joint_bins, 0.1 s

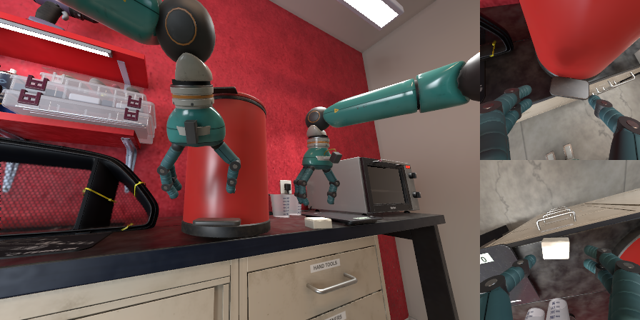R joints 130 97 -97 91 -77 86 121, 530 -444 1001, 15 -3 -99, 19 98 0, 73, tips 0 -46 146, 12 44 147, -12 44 147. L joints 146 39 -93 110 -100 65 -3, 491 -104 1028, 57 -25 -79, -38 -93 2, 87, tips 0 53 145, 12 -51 147, -12 -51 147. Torso joints 396. Camera 173 -35 1013, 89 -41 21, -42 -91 0

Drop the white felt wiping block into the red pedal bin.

125 128 127 125 128 124 127 162 128 128 128 128 128 128 128 128 128 128 120 125 125 117 124 135 177 128 128 128 128 128 128 128 128 128 128
